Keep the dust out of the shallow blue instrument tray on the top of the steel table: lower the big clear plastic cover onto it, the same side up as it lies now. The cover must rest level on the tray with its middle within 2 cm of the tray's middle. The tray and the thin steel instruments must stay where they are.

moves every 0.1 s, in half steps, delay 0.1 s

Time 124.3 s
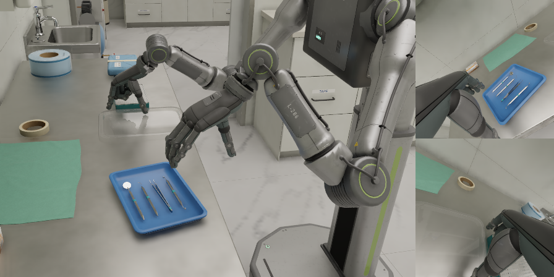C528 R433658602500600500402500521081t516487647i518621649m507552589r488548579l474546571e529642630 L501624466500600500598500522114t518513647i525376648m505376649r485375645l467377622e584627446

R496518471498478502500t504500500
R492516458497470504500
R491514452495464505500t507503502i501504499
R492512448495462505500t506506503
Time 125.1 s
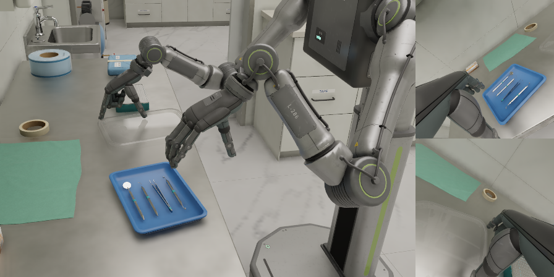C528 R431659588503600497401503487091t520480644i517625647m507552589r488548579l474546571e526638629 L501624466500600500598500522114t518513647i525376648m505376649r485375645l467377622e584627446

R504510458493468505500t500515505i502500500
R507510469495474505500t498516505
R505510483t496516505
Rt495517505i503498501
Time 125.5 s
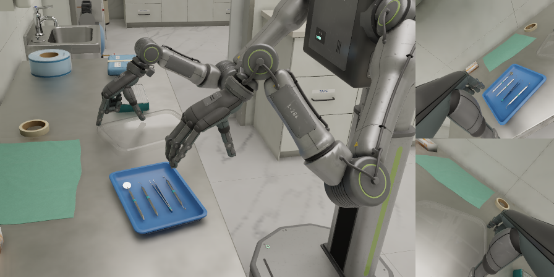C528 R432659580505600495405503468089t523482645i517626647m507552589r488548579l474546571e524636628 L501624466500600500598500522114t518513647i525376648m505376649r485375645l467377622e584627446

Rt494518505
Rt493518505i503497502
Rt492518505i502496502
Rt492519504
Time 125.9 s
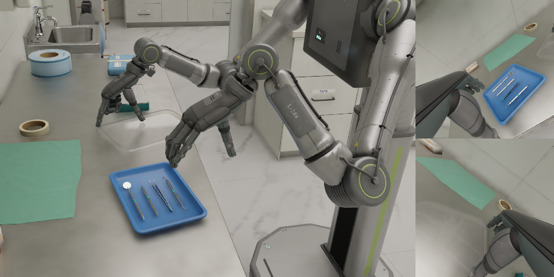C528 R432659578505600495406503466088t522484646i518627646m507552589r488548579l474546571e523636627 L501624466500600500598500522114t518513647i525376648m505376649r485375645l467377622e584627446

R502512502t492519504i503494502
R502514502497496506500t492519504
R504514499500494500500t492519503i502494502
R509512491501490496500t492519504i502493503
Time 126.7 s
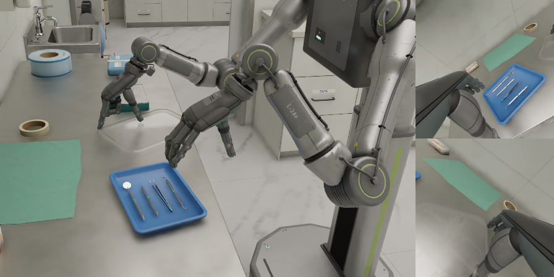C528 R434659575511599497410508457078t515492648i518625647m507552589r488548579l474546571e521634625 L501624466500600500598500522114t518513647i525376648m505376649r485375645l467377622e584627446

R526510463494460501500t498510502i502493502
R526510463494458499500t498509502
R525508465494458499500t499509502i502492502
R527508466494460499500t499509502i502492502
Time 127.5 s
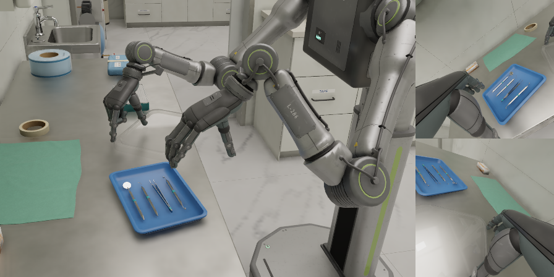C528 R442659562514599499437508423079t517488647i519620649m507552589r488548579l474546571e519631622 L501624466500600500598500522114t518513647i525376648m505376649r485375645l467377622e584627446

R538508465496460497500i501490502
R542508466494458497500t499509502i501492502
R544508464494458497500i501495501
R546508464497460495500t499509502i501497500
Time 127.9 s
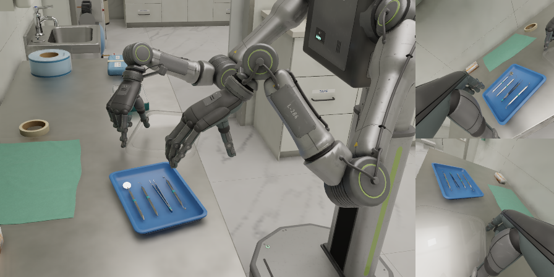C528 R448659555516599501456508410078t517488647i518615650m507552589r488548579l474546571e518628618 L501624466500600500598500522114t518513647i525376648m505376649r485375645l467377622e584627446

R550508465497460495500i502498500
R552506465497462495500i501499500
R543506472496468497500
R533506481496476497500
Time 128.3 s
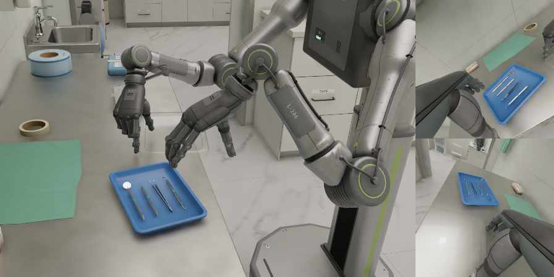C528 R457659548518598505481508402078t518488647i518616650m507552589r488548579l474546571e519626612 L501624466500600500598500522114t518513647i525376648m505376649r485375645l467377622e584627446

R522506491i502497501
Rt498508502
hold
hold
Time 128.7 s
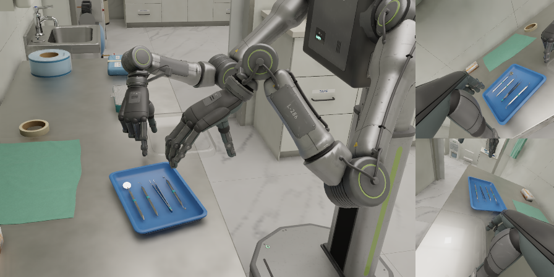C528 R460659546518598506488508401078t518488647i519616650m507552589r488548579l474546571e519625611 L501624466500600500598500522114t518513647i525376648m505376649r485375645l467377622e584627446

hold
hold
Ri501496501
Rt498507502
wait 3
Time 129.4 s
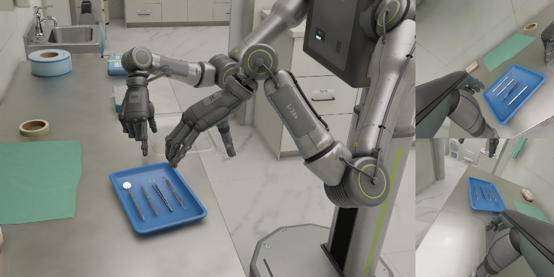C528 R460659546518598506488508401078t518488647i519615650m507552589r488548579l474546571e519625611 L501624466500600500598500522114t518513647i525376648m505376649r485375645l467377622e584627446

Ri500497501
Rt497507501
hold
Rt497506501i501498500
Ri501499500
hold
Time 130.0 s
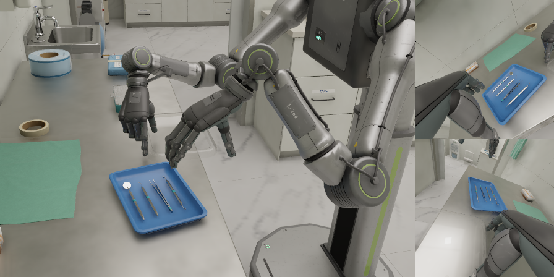C528 R460659546518598506488508401078t518487647i518615650m507552589r488548579l474546571e519625611 L501624466500600500598500522114t518513647i525376648m505376649r485375645l467377622e584627446

Ri501499500
hold
Rt498507501
hold
R504506503t498508502i501498501
Rt498507501i501497501
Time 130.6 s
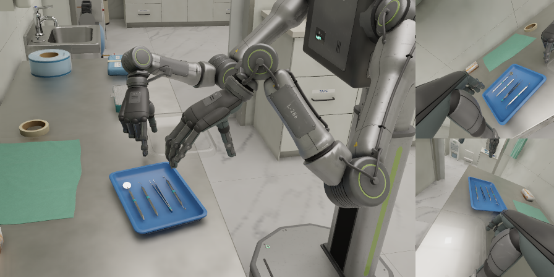C528 R460659546518598506488508401079t518487646i518616650m507552589r488548579l474546571e519625611 L501624466500600500598500522114t518513647i525376648m505376649r485375645l467377622e584627446

Rt498505501
Rt498505500i501497501
Ri501497501
hold
Rt498506501
hold
Rt498505501i501498500
hold
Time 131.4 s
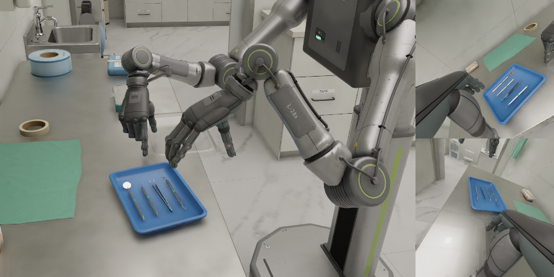C528 R460659546518598506488509401077t518489646i518615650m507552589r488548579l474546571e519625611 L501624466500600500598500522114t518513647i525376648m505376649r485375645l467377622e584627446

R504508503496498499500t498504501i501499500
hold
Ri501498501
R503506505
Rt499504501i501497501
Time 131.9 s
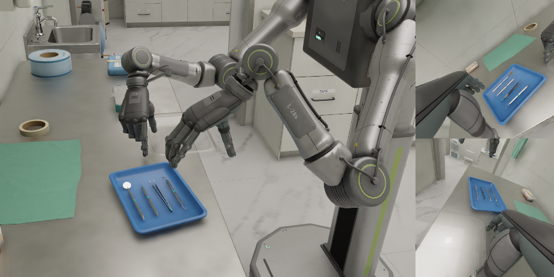C528 R460659546518598506489509401078t518488646i518615650m507552589r488548579l474546571e519625611 L501624466500600500598500522114t518513647i525376648m505376649r485375645l467377622e584627446

hold
Ri501498500
Ri501499500
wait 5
Ri501498501
hold
hold
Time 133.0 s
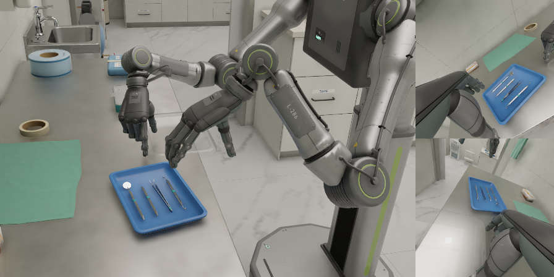C528 R460659546518598506489508401078t518488646i518615650m507552589r488548579l474546571e519625611 L501624466500600500598500522114t518513647i525376648m505376649r485375645l467377622e584627446

Rt499504500
Ri501499500
Rt499505501
Rt499504501i501500500
hold
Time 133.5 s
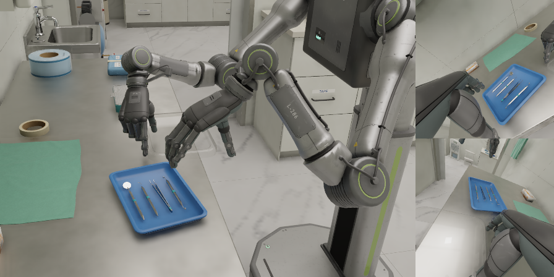C528 R460659546518598506489508401078t518488646i518615650m507552589r488548579l474546571e519625611 L501624466500600500598500522114t518513647i525376648m505376649r485375645l467377622e584627446

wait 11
Ri500499500
Rt500503500 Li501500500m501500500r500519501l501505503
Li502500500m502500500r500551490l502532507
Rt500504500 Li503500500m502500500r502572456l507568489
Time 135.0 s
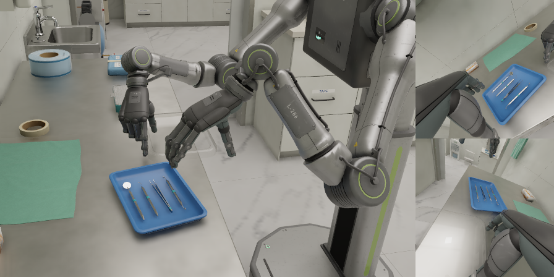C528 R460659546518598507489509401077t518488646i518616650m507552589r488548579l474546571e519625611 L501624466500600500598500522114t518513647i526376649m505376649r485389646l467382625e584627446

Rt500504501 Lr503552438l508567455
Ri501498500 Lm501500500r502521454l505535446
Rt501504501 Ll501506464
Rt501505501i501498501 Ll500500490
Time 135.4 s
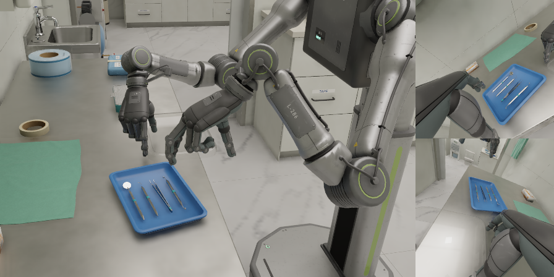C528 R460659546518598507489509401078t518488646i518616650m507552589r488548579l474546571e519625611 L501624466500600500598500522114t518513647i528376648m507376649r488453586l475455585e584627446

Ri501497501 Lr500500497l501500498
Ll501500498
Rt501504501i500496501 Lt500499501i500504501m500501500r500499496l500499497
R501504504496504499500 L505504505499500508500t500495501i500507501m500505500
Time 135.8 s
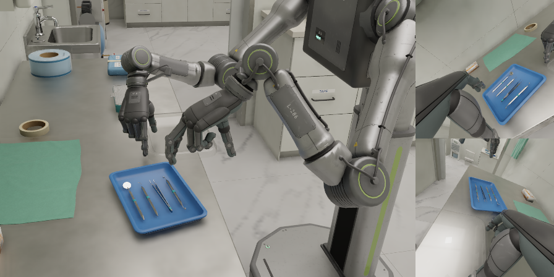C528 R460659546518598507489509401076t519489646i519615650m507552589r488548579l474546571e519625611 L501624466500600500598500522114t518513647i528376648m508376649r488453581l475454573e584627446

R497500504496508499500 L509510509499498518500t500492501i500510500m500508500l500500499
R497488506496510499500t501503500 L514522514499496530500t500490501i500510500m500510500
R499474506496508501500i500506499 L518530517501494536500t500490501i500509500m500510500
R497456518498506502500t500501500i500511497 L520538517502492541500i500509500m500511500
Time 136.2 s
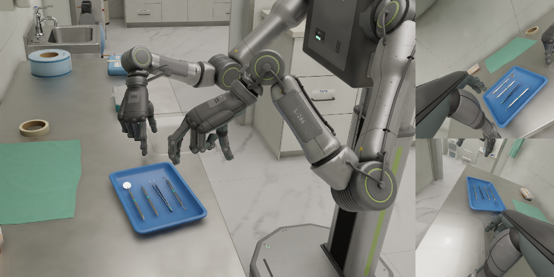C528 R459659546519598506486508401073t520490647i518612651m507552589r488548579l474546571e519625611 L502626467491600500597509523102t518506648i528388649m507384649r488452579l474454571e590630447

R497444534500506502500t498496500i499510497 L520542517504492543500t500498498i500510500m500511500
R492440564499510504500i500506498 L520544517506490543500t500499498i500511500m500511500
R492442590499516506500 L519544519506490543500t500495499i500511500m500510500
R489448612499522506500 L519542523504490543500t500492500i500511500m500510500
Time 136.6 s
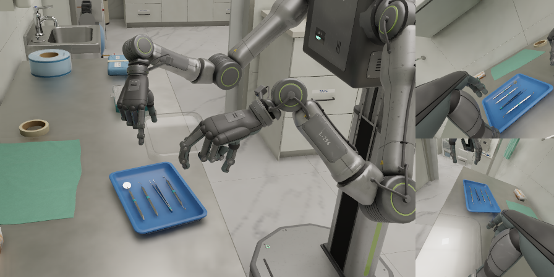C528 R458649553517599503480507402082t518488647i518624648m507552589r488548579l474546571e518627618 L504634469463593501589535529079t518498648i528403649m507400649r488452579l474454571e615645457

R490450618501526506500t500499500 L520538527502490543500t500490500i500505500m500506500
R492456622501526506500 L522534532502488543500t500489500i500503500m500505500
R492458620501526508500 L521532536502488543500t500489500m500504500
R492460622501528508500 L520532539504488543500t500499500i500502500m500501500
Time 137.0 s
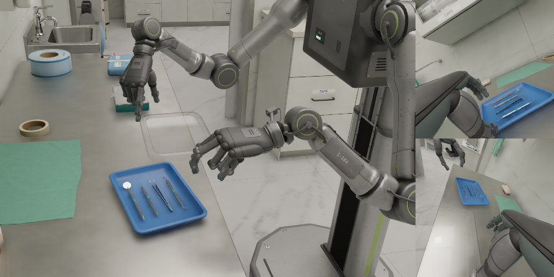C528 R456641571513599501466505406083t518487647i518624648m507552589r488548579l474546571e517631630 L506639473443582500577554534060t518487648i528410649m507408649r488452579l474454571e629655471

R490462622503528509500 L520532543504486543500t500493499i500505499m500505499r500500498l500500498
R490464622503528509500 L521534546504486543500t500498500i500501500m500501500r500500499l501500500
R492466622501528508500 L519534549504488543500t500495500i500499500
R492466622501528508500 L519538551500494542500t500494500i500501500m500502500l501500500
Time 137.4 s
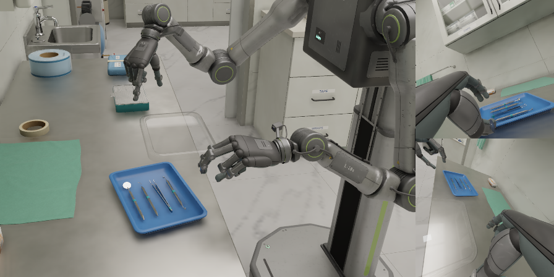C528 R454635593507600500450504413083t518487647i518624648m507552589r488548579l474546571e517633649 L508644480424565496558571541049t518479648i528414649m507412649r488453578l475454570e642664500

R492466620501528508500 L518540553498500542500t500498500i500499500m500499500r500500501
R493472600501524506500 L521540552495504544500m500499500
R497478574501518506500 L521536550497506544500l500500501
R500486540501510504500 L521534552497508544500
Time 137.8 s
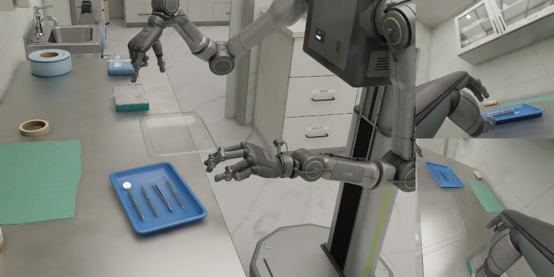C528 R452629614502600499436500423083t518487647i518624648m507552589r488548579l474546571e517631670 L511650489410542493536584541047t518476648i528412649m507411649r488453579l475454570e649664524

L518532555496512542500
L511530558494518540500
L505530559490524537500
L498530556489528533500
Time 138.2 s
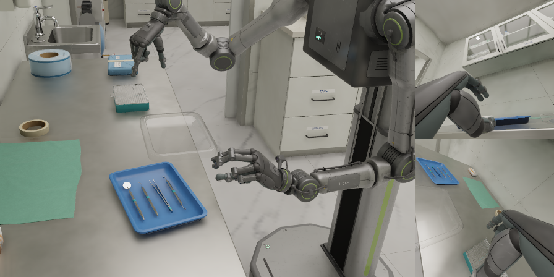C528 R452628619500600500433500426083t518487647i518624648m507552589r488548579l474546571e518630675 L513655500402518498515592537048t518477648i528412649m507411649r488453579l475454571e649663533

L494532554485530530500
L491532559488532528500
R502498500 L488534567489532531500
R502498500 L487528575493532531500
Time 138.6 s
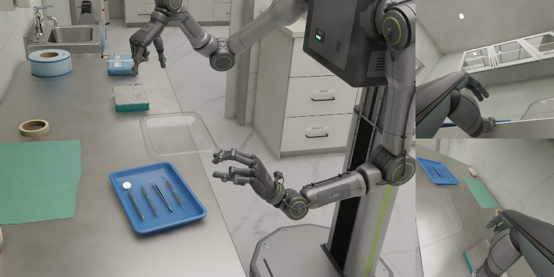C528 R452628619500600500433500426083t518487647i518624648m507552589r488548579l474546571e518630675 L513660511401498513502596528048t518477648i528412649m507411649r488453579l475454571e642665530

L486522577493532531500
L489512573493534531500
L490508567491534531500
L491504557492534529500
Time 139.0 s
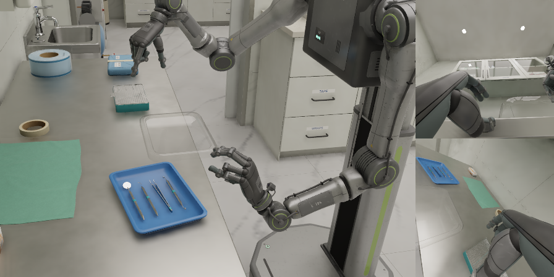C528 R452628619500600500433500426083t518487647i518624648m507552589r488548579l474546571e518630675 L511664526407480532488596525048t518477648i528412649m507411649r488453579l475454571e628666528

L493500549492532527500
L495498536492528523500
L496498524493522517500
L498498512
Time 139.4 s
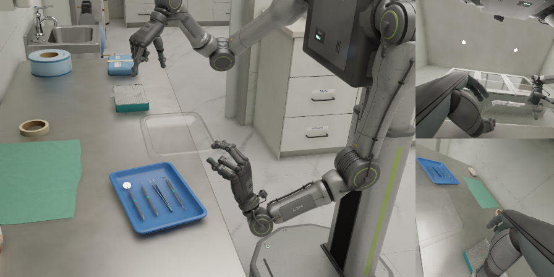C528 R452628619500600500433500426083t518487647i518624648m507552589r488548579l474546571e518630675 L510664537421466551475594524048t518477648i528412649m507411649r488453579l475454571e612666524

hold
L502496498500502502500
hold
hold
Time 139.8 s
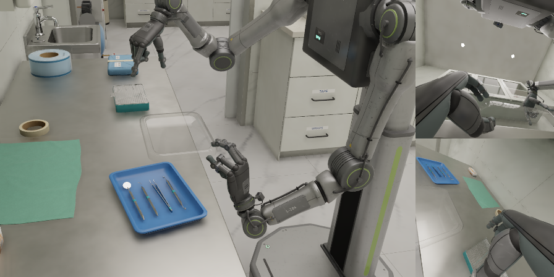C528 R452628619500600500433500426083t518487647i518624648m507552589r488548579l474546571e518630675 L510664539424464554473593524048t518477648i528412649m507411649r488453579l475454571e610665523

hold
hold
R503498496
R503498494
L502496498
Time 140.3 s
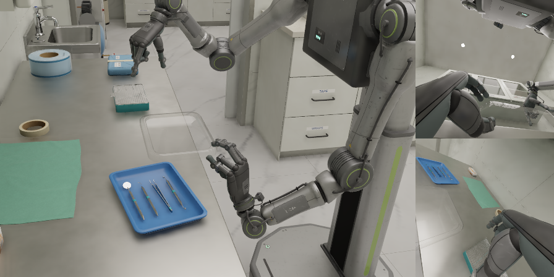C528 R452628619500600500433500426083t518487647i518624648m507552589r488548579l474546571e518630675 L510664539424464554473593524048t518477648i528412649m507411649r488453579l475454571e610665523

hold
hold
L502498500
hold
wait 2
